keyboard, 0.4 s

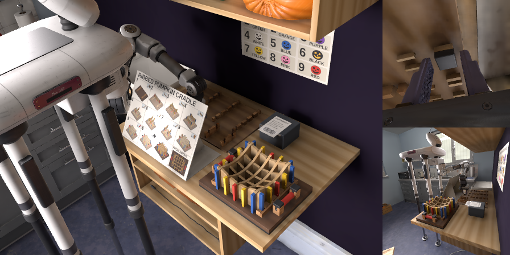R -120 1000 1318, -24 94 25, -74 0 -68, 36. Base. Camera 1034, -7 62 78, 99 11 0

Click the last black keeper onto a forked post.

> x36
